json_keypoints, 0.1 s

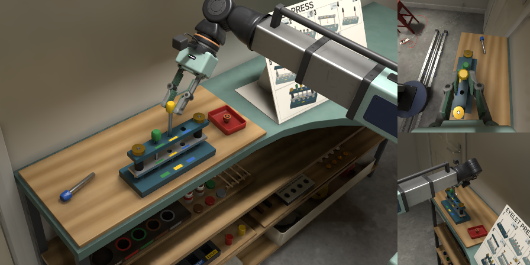R 676 253 197, -12 67 -73, 98 19 1, 21. Camera 59 795 842, 53 -54 -66, -67 -74 7
{"arm": {"points": [690.3, 172.4, 284.5, 655.6, 249.4, 196.9, 695.4, 257.1, 197.3]}}

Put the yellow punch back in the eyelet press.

{"arm": {"points": [690.3, 172.4, 253.8, 660.4, 250.3, 166.2, 690.6, 256.2, 166.5]}}
